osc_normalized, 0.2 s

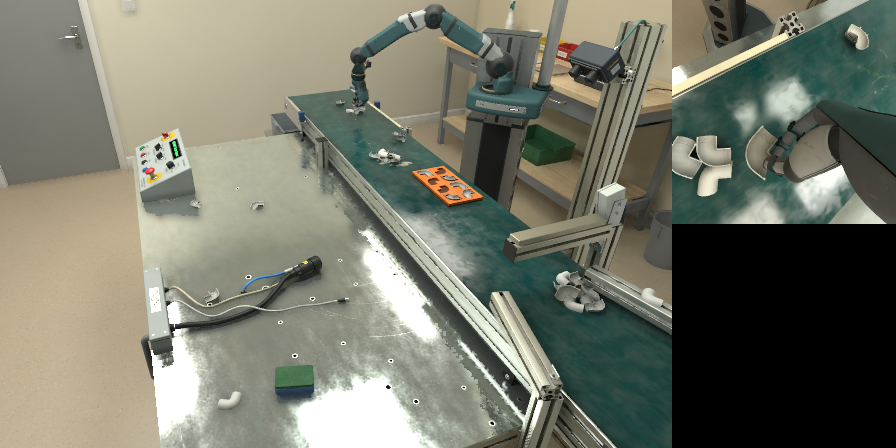R 204 -599 972, -26 -54 -80, 35 72 -60, 0, tips 21 34 125, 21 45 120, 5 40 64. Base. Camera 2286 436 1774, -74 -41 -53, -48 88 0

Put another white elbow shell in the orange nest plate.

[0.051, 0.050, -0.005, 0.000, -0.004, -0.042, 1.00, 0.000, 0.000, 0.000, 0.000, 0.000, 0.000, 0.000, 0.000, 0.000, 0.000, 0.000, 0.000]
